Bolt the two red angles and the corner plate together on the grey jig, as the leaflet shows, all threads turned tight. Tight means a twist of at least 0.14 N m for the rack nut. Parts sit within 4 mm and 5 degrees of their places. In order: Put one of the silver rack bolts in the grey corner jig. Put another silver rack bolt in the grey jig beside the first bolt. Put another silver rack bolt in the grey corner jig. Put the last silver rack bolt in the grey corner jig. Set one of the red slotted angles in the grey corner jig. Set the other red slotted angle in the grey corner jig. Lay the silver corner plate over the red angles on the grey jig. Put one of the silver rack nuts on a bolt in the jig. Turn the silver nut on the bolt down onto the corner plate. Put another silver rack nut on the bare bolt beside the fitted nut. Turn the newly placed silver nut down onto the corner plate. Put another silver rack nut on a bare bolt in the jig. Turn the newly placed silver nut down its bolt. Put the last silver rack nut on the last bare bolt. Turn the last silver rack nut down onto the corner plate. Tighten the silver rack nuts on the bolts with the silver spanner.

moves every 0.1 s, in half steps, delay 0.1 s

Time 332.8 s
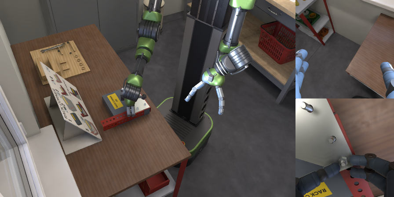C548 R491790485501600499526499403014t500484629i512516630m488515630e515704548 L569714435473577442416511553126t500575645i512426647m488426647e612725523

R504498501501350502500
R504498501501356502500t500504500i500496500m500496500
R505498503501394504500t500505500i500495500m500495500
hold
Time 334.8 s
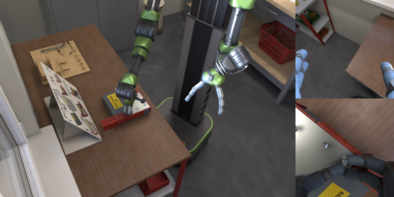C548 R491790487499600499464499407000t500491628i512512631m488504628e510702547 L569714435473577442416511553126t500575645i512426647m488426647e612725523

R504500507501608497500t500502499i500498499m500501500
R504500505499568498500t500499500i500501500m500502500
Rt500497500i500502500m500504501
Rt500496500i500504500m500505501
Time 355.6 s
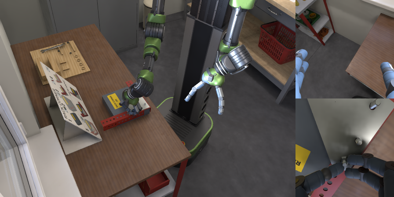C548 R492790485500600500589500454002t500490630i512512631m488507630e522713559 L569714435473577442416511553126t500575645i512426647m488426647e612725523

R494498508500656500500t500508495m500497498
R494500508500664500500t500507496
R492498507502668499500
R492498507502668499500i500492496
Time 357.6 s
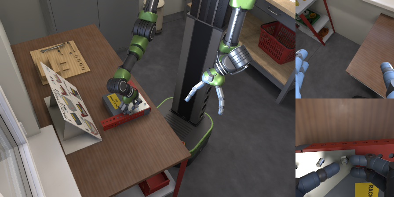C548 R491790487500600500415500447015t500483630i512516631m488515630e508707554 L569714435473577442416511553126t500575645i512426647m488426647e612725523

R499498496500362500500
R501498496500358500500
R501496497500356500500
R501496497501354502500
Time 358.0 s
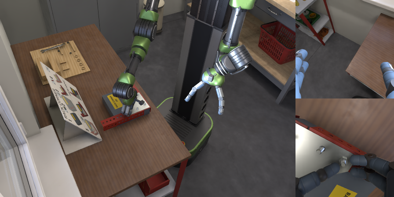C548 R491791486500600499465499406015t500483630i512516631m488515630e510702547 L569714435473577442416511553126t500575645i512426647m488426647e612725523

R504496499503354501500
R504498499501354502500
R504498499503362501500t500504500i500496500m500496500
R503498501501398502500t500505500i500495500m500495500
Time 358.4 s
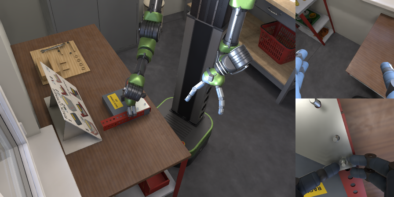C548 R491790485501600499539499408015t500483630i512516631m488515630e516705549 L569714435473577442416511553126t500575645i512426647m488426647e612725523

Rt500505500i500495500
R499498504501476502500t500505500i500495500m500495500
Rt500505500i500495500m500495500
R499500504501500502500t500505500i500500499m500495500
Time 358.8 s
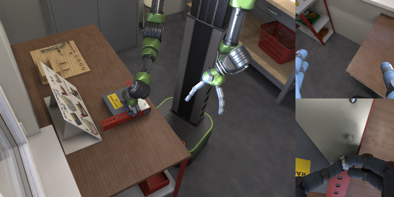C548 R491790485501600500574499433005t500489630i512512631m488510630e520710555 L569714435473577442416511553126t500575645i512426647m488426647e612725523

R499500504500510500500t500500499i500500499m500495500
R499500504500544500500t500503497i500495497m500499499
R500500506499584498500t500505496i500492497m500498498
R498500507500616500500i500493497m500499498
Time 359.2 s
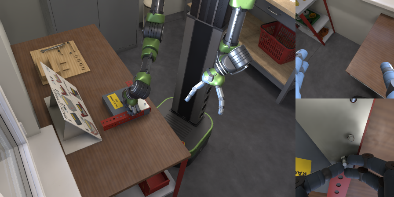C548 R491790485500600500571500429001t500491629i512512631m488505630e520709554 L569714435473577442416511553126t500575645i512426647m488426647e612725523

R499500509500634500500t500506497
R499500511502640499500t500507496i500493496m500499499
R502498512502642499500i500492496
R504498513501642497500m500498499
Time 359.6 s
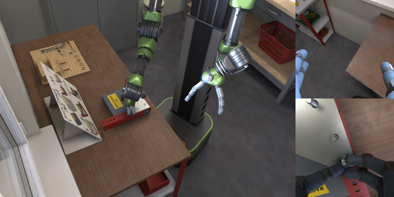C548 R490790485500600499516499401000t500491629i512512631m488504628e514703547 L569714435473577442416511553126t500575645i512426647m488426647e612725523

R508498512501644497500t500507496
R510498511501644497500
R513498508501636497500t500504498i500495498
R515496506501602497500t500501499i500498499m500500499
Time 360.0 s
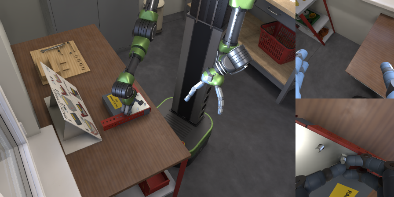C548 R490791487499600499445499417000t500493628i512510630m488503628e509703549 L569714435473577442416511553126t500575645i512426647m488426647e612725523

R513496502499564498500t500498500i500501500m500501500
R510496499499530498500t500495501i500503500m500502500
Rt500494501i500504500m500504500
Rt500493501i500505500m500505500
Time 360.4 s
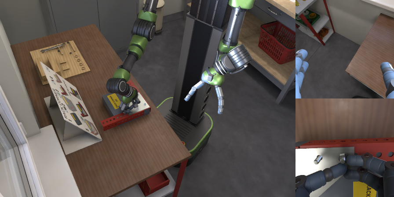C548 R491791488500600501414500448000t500494627i512512630m488505628e508707555 L569714435473577442416511553126t500575645i512426647m488426647e612725523

Rt500492501m500509501
Rt500494501i500501500m500508502
Rm500506502
Rm500503502
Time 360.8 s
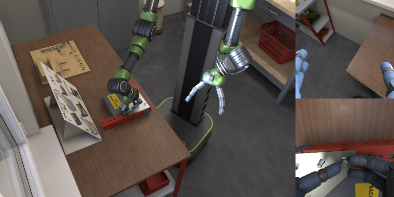C548 R492790487500600500414500450012t500485629i512516630m488512629e508707554 L570714435473577442416511553126t500575645i512426647m488426647e613725523

hold
hold
R499498504
hold
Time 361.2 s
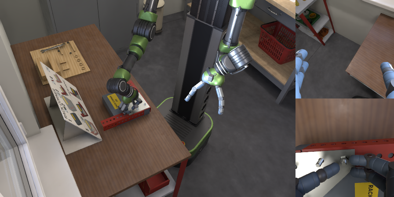C548 R491790487500600500414500450014t500483629i512515630m488515630e508707554 L569714435473577442416511553126t500575645i512426647m488426647e612725523

hold
hold
R498498501500456500500
R497498499500412500500
R497498497500374500500
